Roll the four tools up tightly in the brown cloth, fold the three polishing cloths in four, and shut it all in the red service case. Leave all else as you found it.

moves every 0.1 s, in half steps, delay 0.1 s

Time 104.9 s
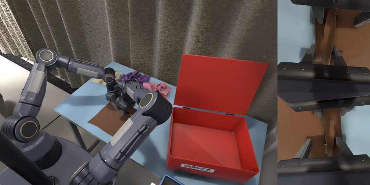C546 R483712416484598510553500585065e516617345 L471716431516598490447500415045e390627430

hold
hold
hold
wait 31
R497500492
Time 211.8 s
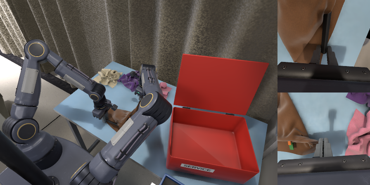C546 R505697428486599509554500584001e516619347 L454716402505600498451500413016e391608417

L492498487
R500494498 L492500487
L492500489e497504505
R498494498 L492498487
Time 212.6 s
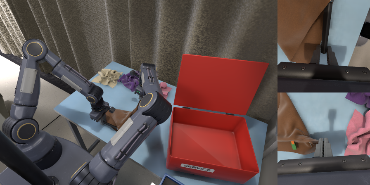C546 R505696428486599509554500584001e516618347 L451716398505600498451500413016e390607416

hold
hold
hold
hold
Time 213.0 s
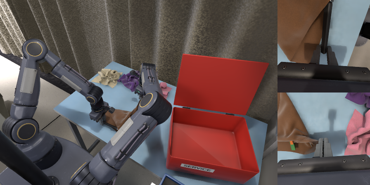C546 R506696428486599509554500584001e516618347 L451716398505600498451500413016e390607416

hold
hold
hold
hold
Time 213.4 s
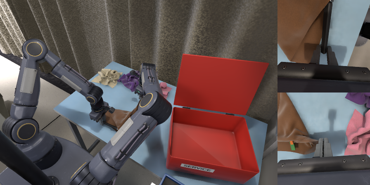C546 R506696428486599509554500584001e516618347 L451716398505600498451500413016e390607416

hold
hold
hold
hold
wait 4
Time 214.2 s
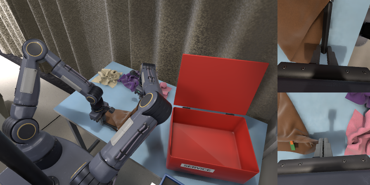C546 R506696428486599509554500584001e516618347 L451716398505600498451500413016e390607416

hold
hold
hold
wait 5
R500498502 L497500496
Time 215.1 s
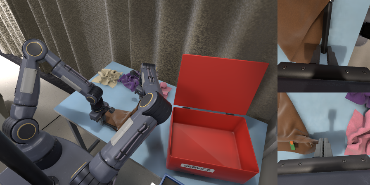C546 R506696428486599509554500584001e516618347 L451716398505600498451500413016e390607416

R501498504 L497500492
R503500506 L494498491500500500500
R503500506500500502500 L494498491
R505498507 L494498491
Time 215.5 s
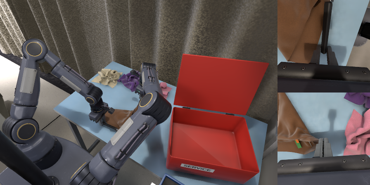C546 R506696429486599509554500584001e516619348 L450716397505600498451500413016e390607416

R506498509 L494500491
R505498507 L492500489
R503500508 L492500489
R503500508 L494498489
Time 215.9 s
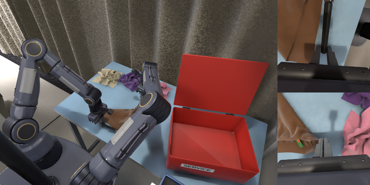C546 R508696432485598509554501584001e516621349 L449716395505600498451500413016e390606415

R503498508 L494498491
R505498505 L495498493
R503498504
hold
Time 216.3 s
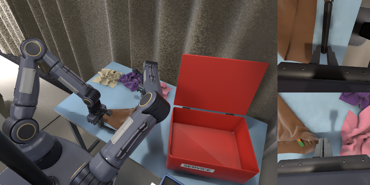C546 R509696433485598509554501584001e516622351 L448716393505600498451500413016e390605415

hold
hold
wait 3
L498496498
L498490500
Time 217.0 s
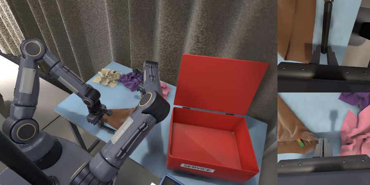C546 R509696433485598509554500584001e516622351 L448716393505600497451500413016e390605415

L494482503
L491476508
L480476516
L470480526
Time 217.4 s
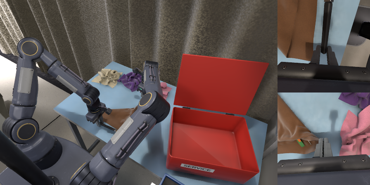C546 R509696433485598509554500584001e516622351 L447713394505600498451500413016e387604414

L456486538
L444492550
L437496556500502500500
L431498561
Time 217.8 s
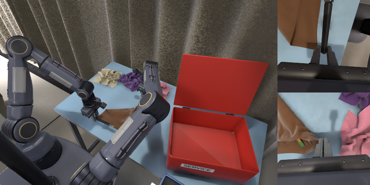C546 R509696433485598509554500584001e516622351 L438710403505600497451500413016e373601412

L431498561500502502500
L433500558500502502500e439502490
L433498558
L431498559500502500500
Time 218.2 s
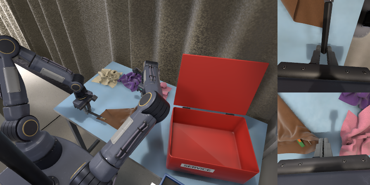C546 R509696433485598509554500584001e516622351 L426710414504600497449500414016e363600410

L433498560
L435498558500502500500
L438500553500504500500
L445502548
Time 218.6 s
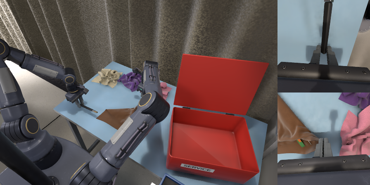C546 R508696433485598509554500584001e516622351 L410709428505600496448499415016e351601406

L459508534
L477512518
L489516508
L496518503
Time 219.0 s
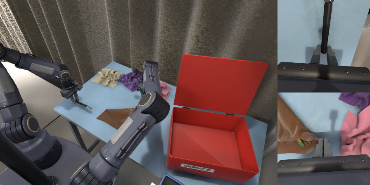C546 R508696433485598509554500584001e516622351 L403712435505600496447499415016e349602406

L500520498
L502518498
L502514498
L500508498
